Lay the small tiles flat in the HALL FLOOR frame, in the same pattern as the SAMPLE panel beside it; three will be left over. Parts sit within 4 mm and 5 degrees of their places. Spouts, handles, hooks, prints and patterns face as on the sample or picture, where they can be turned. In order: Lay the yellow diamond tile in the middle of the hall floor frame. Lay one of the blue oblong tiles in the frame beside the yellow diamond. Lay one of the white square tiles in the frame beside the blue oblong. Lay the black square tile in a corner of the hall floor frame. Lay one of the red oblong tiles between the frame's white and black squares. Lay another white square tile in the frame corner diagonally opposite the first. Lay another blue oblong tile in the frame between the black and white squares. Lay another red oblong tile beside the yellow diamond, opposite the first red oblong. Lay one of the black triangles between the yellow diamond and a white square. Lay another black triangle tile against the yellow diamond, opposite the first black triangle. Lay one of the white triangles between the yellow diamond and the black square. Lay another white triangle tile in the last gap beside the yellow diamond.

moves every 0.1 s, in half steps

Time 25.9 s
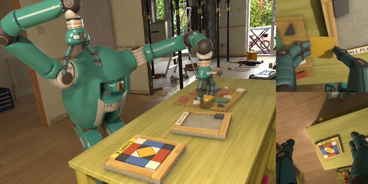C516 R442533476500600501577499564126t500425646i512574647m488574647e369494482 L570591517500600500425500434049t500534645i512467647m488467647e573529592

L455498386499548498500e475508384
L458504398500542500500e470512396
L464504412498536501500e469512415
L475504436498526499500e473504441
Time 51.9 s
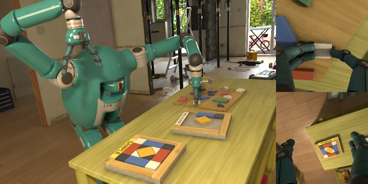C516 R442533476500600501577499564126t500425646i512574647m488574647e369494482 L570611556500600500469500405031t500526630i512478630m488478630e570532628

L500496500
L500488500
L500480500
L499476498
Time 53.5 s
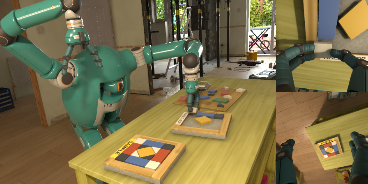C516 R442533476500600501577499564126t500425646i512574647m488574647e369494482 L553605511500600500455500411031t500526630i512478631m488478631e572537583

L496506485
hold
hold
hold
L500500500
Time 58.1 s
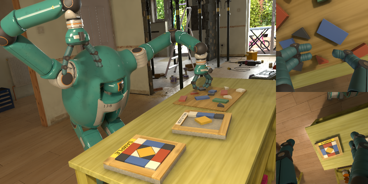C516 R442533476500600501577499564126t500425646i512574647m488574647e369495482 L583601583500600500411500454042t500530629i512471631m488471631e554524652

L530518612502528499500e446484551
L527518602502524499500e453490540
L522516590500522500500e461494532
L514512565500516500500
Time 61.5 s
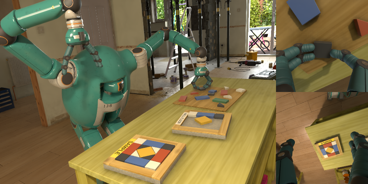C516 R442533476500600501577499564126t500425646i512574647m488574647e369494482 L592611614500600501402500479031t500526629i512477630m488477630e543521662

L500482500t500494498
L499476496i500505499m500505499
L495470483500502500500t500493497i500506498m500506498
L489468462500504500500
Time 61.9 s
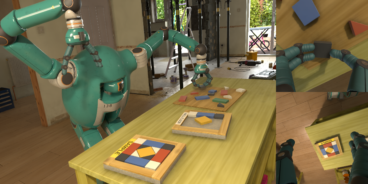C516 R442533476500600501577499564126t500425646i512574647m488574647e369494482 L591606613500600501402500480031t500525630i512477631m488477631e542521662

L482472430500510500500e523510485
L477478405500514500500e540516472
L472484389500516500500
L467490385500516500500
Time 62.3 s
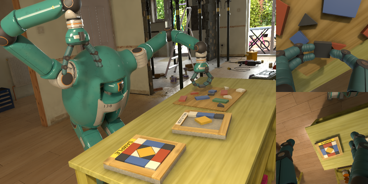C516 R442533476500600501577499564126t500425646i512574647m488574647e370495482 L586601593500600500401500489031t500525630i512477631m488477631e550523656

L464496381500516500500
L461498380500518500500
L461498380498518501500
L460498382498518501500
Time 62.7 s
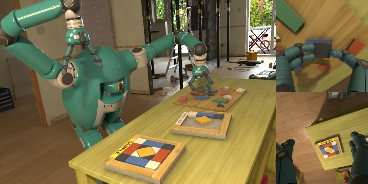C516 R442533476500600501577499564126t500425646i512574647m488574647e370495483 L578600567500600500400500503031t500525630i512477631m488477631e564528639

L458500383500518500500e547518397
L456500384500516500500
L456498384500516500500
L453500387500518500500
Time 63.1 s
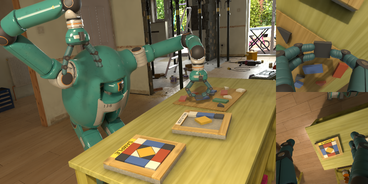C516 R442533476500600501577499564126t500425646i512574647m488574647e369494482 L568600541500600501401500516031t500525630i512477631m488477631e573532614

L451498387498518501500
L451500387498518501500e498510386
L449504388499518498500
L447506386499516498500
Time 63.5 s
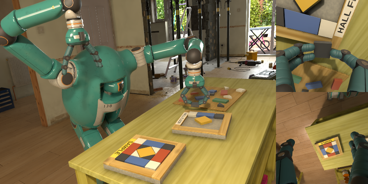C516 R442533476500600501577500564126t500425646i512574647m488574647e370495483 L557601515500600501404500529031t500525630i512477631m488477631e573536588

L445510389498516501500
L446512393498516501500
L450512404498516499500
L455510417498514499500
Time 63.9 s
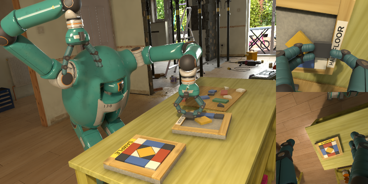C516 R442533476500600501577499564126t500425646i512574647m488574647e370495483 L545603492500600500409500541031t500525630i512477631m488477631e565540564

L468508440500510500500
L479504464500506500500e475496465
L491502484e490496488
Le499502498
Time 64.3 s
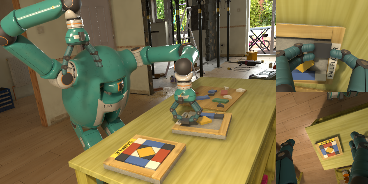C516 R442533476500600501577499564126t500425646i512574647m488574647e370495482 L540605483500600501411500545031t500525630i512477631m488477631e559541554

hold
hold
hold
hold
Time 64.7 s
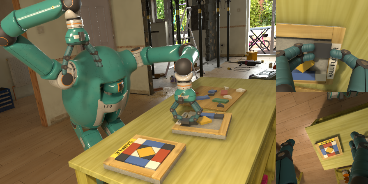C516 R442533476500600501577499564126t500425646i512574647m488574647e370495483 L540605483500600500411500545031t500525630i512477631m488477631e559541555

L501502502
L501504504
L501506504
L501506502
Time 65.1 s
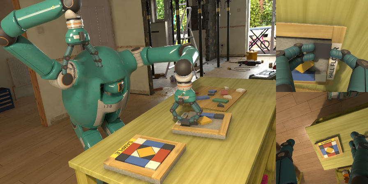C516 R442533476500600501577499564126t500425646i512574647m488574647e370495482 L540606483500600500411500545031t500525630i512477631m488477631e560541555

L500508500
L499510498
L499510498
L500510500
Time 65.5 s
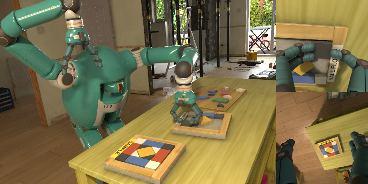C516 R442533476500600501577499564126t500425646i512574647m488574647e370495482 L540608483500600500411500545031t500525630i512477631m488477631e560542555

L498510501
L498508501
L498504501
hold
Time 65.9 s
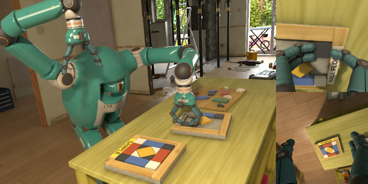C516 R442533476500600501577499564126t500425646i512574647m488574647e370495482 L540609483500600500411500545031t500525630i512477631m488477631e560543555

L500502500
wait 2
Lt500496498i500503499m500503499
L500500500t500499500i500501500m500501500
Lt500501500i500499500m500499500
Lt500503500i500497500m500497500
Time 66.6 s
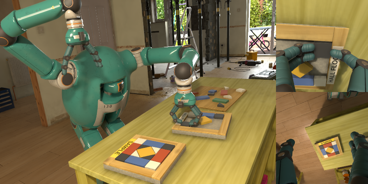C516 R442533476500600501577499564126t500425646i512574647m488574647e370495482 L540609483500600500411500545031t500526630i512477631m488477631e560543555

L500494500
L500488500i500497500m500497500
L500482500
L501478502
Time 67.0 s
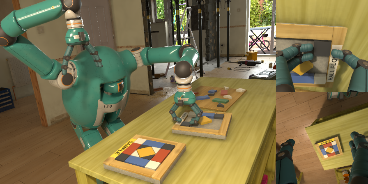C516 R442533476500600501577499564126t500425646i512574647m488574647e370495482 L540607483500600500411500545037t500528630i512474631m488474631e560542555

L503478516t500499500
L507478538500498500500t500502500i500497500m500497500
L511480568500496500500
L514484592500496500500
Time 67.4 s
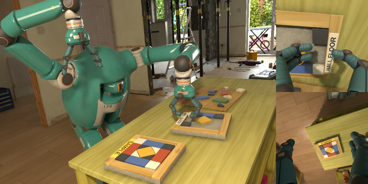C516 R442533476500600501577499564126t500425646i512574647m488574647e370495482 L541602492500600500410500544040t500529630i512472631m488472631e564539563

L516492606500496500500e542478594
L518496613
L517500618501496502500
L517502618502496501500
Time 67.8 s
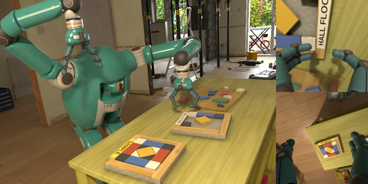C516 R442533476500600501577499564126t500425646i512574647m488574647e369495482 L545601513500600499409501542042t500530630i512471631m488471631e573535586

L519500615502496501500
L519502615502496501500
L517508618501496502500
L517512616500496500500
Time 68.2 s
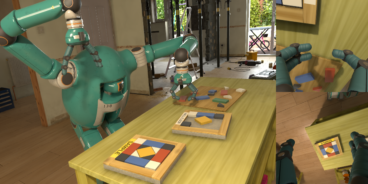C516 R442533476500600501577499564126t500425646i512574647m488574647e369495482 L549601539500600500408500539042t500530630i512471631m488471631e574533613

L519514615502496499500
L517516612502494501500
L517518601
L515516587500496500500
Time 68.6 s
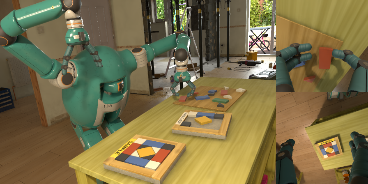C516 R442533476500600501577499564126t500425646i512574647m488574647e369495482 L553605567500600500406500535042t500530630i512471631m488471631e564528639

L509512562
L507508538
L503504518
L502502506
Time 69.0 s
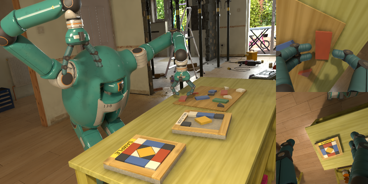C516 R442533476500600501577499564126t500425646i512574647m488574647e369495482 L554607577500600500406500534042t500530630i512471631m488471631e558525648

hold
hold
L500506500
L500514500
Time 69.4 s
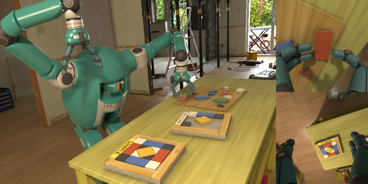C516 R442533476500600501577499564126t500425646i512574647m488574647e369495482 L555608577500600500406500534042t500530630i512471631m488471631e558525648

L500518500
L502518499
L500516500
L499510498
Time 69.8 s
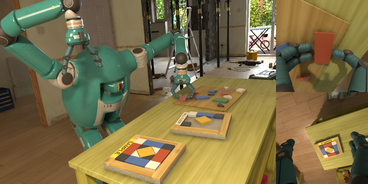C516 R442533476500600501577499564126t500425646i512574647m488574647e369495482 L555611577500600500406500534042t500530630i512471631m488471631e559526647

L500504500
hold
hold
L500500500t500494500i500504500m500504500
Lt500493500i500505500m500505500
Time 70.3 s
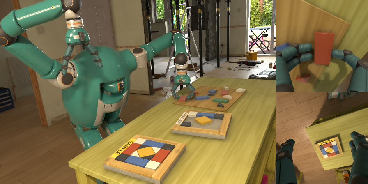C516 R442533476500600501577499564126t500425646i512574647m488574647e369495482 L555612577500600500406500534040t500529630i512471631m488471631e559526647

Li500505500m500505500
Lt500502500i500505500m500505500
Li500502500m500501500
Lt500500499i500501499m500501499
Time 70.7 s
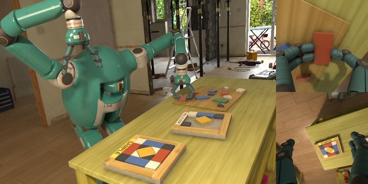C516 R442533476500600501577499564126t500425646i512574647m488574647e369495482 L555612577500600500406500534032t500526629i512477630m488477630e559526647

Li500501499m500502499
Lt500495498i500503499m500503499
Lt500497499
Lt500497499
Lt500496498i500503499m500503499
Lt500495498i500504499m500504499
L500496500
L500488500
L500480500t500493497i500506498m500505498
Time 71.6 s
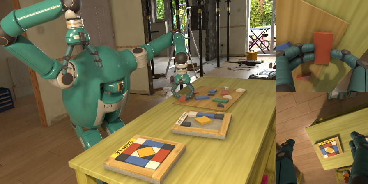C516 R442533476500600501577499564126t500425646i512574647m488574647e369495482 L555610577500600500406500534031t500526630i512477631m488477630e559525647

L499474496
L497468482500502500500
L498466463
L496470435500502500500
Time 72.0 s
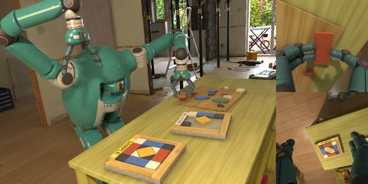C516 R442533476500600501577499564126t500425646i512574647m488574647e369495482 L554603571500600500406500535031t500526630i512477631m488477630e560526645

L490476409500504500500
L490484393500504500500e554524385
L490490386500504500500e545520375
L489494382500506500500e534520372
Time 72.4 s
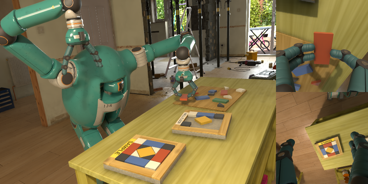C516 R442533476500600501577499564126t500425646i512574647m488574647e369494483 L552600547500600500408500538031t500526630i512477631m488477630e572531622

L488498385500506500500e520518376
L489502382499504498500e509514379
L489504382499504498500
L488508385498506501500
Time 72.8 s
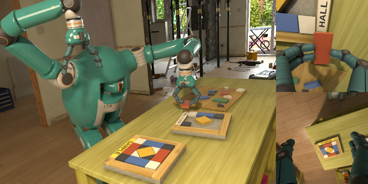C516 R442533476500600501577499564126t500425646i512574647m488574647e370495482 L549601521500600501409500542031t500526630i512477631m488477630e574535594

L489512389498506501500
L490512399
L492512413498504499500
L494510437
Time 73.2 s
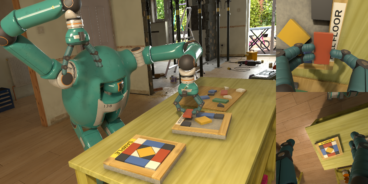C516 R442533476500600501577499564126t500425646i512574647m488574647e370495483 L547604502500600501410500544031t500526630i512477631m488477630e569539573

L497506461
L499502484
hold
hold
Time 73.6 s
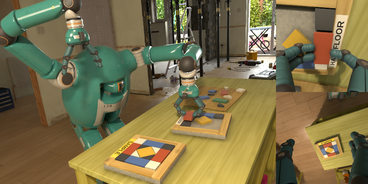C516 R442533476500600501577499564126t500425646i512574647m488574647e370495482 L547605497500600500411500545031t500526630i512477631m488477630e567540568

hold
L501500498500502500500
L503502497
L501506498
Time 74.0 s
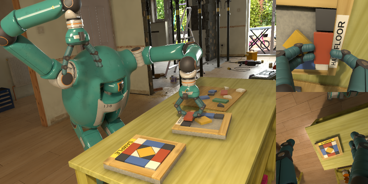C516 R442533476500600501577499564126t500425646i512574647m488574647e369495482 L547605496500600500411500546031t500526630i512477631m488477630e567541568

L500506500
L500508500
L500508500
L500510500
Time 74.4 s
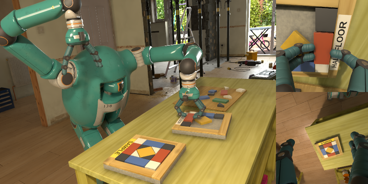C516 R442533476500600501577499564126t500425646i512574647m488574647e369495482 L547608496500600500411500545031t500526630i512477631m488477630e567542568

L500510500
L498508501
L498506501
L500498500
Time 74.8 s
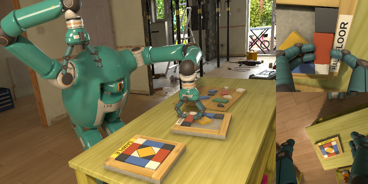C516 R442533476500600501577499564126t500425646i512574647m488574647e369495482 L547609496500600499411501545031t500526630i512478630m488477630e567542568

hold
hold
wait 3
Lt500496498i500504498m500503499
Lt500499500i500501500m500501500
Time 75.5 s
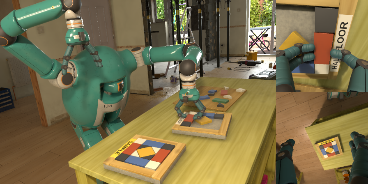C516 R442533476500600501577499564126t500425646i512574647m488574647e369495482 L547609496500600500411500545031t500526630i512478631m488477630e567542568

Lt500501500i500499500m500499500
L500498500t500503500i500497500m500497500
L501494502i500496500m500496500
L501488502t500502500
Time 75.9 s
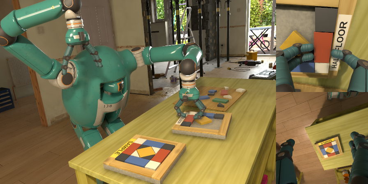C516 R442533476500600501577499564126t500425646i512574647m488574647e369495482 L547608496500600500411500545035t500528630i512475631m488475631e567542568

L500482500
L501478502
L514478513500496500500t500499500
L531482529500490500500t500502500i500497500m500497500
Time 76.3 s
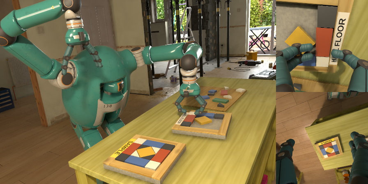C516 R442533476500600501577499564126t500425646i512574647m488574647e369495482 L549603498500600500410500543037t500528630i512474631m488474631e568540569

L553486553500482500500
L573488573500476500500
L586492583501472502500
L592496590501472502500
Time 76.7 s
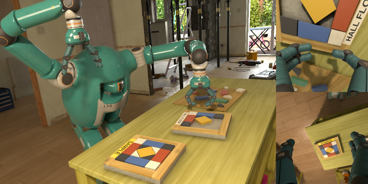C516 R442533476500600501577499564126t500425646i512574647m488574647e369495482 L566601514500600500403500526042t500530630i512471631m488471631e573538586

L595498591502470499500e510484593
L593500592502470499500
L592500590500470500500
L595500591500470500500
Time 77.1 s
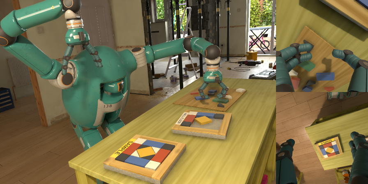C516 R442533476500600501577499564126t500425646i512574647m488574647e369495482 L584601532500600500400500506042t500530630i512471631m488471631e575536606

L595500591500470500500
L594500589500470500500
L594500589500470500500
L595502591500470500500
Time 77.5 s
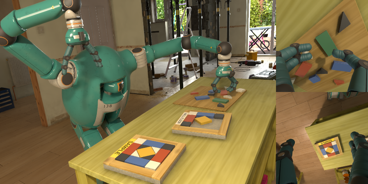C516 R442533476500600501577499564126t500425646i512574647m488574647e369495482 L608600555499600500402499480042t500530630i512471631m488471631e573535620

L593508592502470499500e493492525
L595512591501470498500
L594512587499470498500
L590516589500470500500
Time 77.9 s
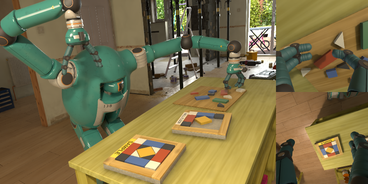C516 R442533476500600501577499564126t500425646i512574647m488574647e369495482 L629603576499600500410499457042t500530630i512471631m488471631e572535623

L581516579500474500500
L571516567501478498500
L552512550501484498500
L532508530501490498500
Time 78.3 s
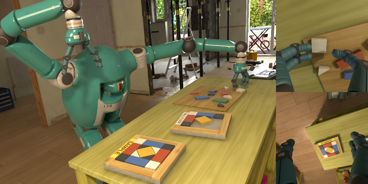C516 R442533476500600501577499564126t500425646i512574647m488574647e369495482 L642606589499600500417499444042t500530630i512471631m488471631e574540618

L516504512
L505500503500498500500
hold
hold
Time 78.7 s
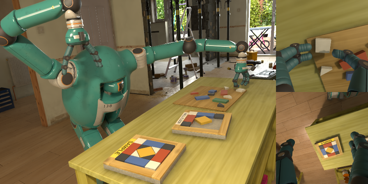C516 R442533476500600501577499564126t500425646i512574647m488574647e369495482 L644606590500600500418499443042t500530630i512471631m488471631e574541616

L500508500
L501516498
L501520498
L500518500
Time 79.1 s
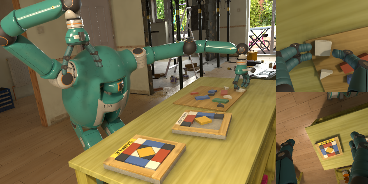C516 R442533476500600501577499564126t500425646i512574647m488574647e369495482 L644610590500600500418500443042t500530630i512471631m488471631e574542616

L500516500
L500512500
L500506500
hold
Lt500494500i500504500m500504500
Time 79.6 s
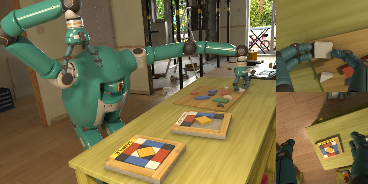C516 R442533476500600501577499564126t500425646i512574647m488574647e369495482 L644612590500600500418500443042t500530630i512471631m488471631e575543616

Lt500493500i500505500m500505500
Li500505500m500505500
Li500505500m500505500
Lt500503500i500505500m500505500
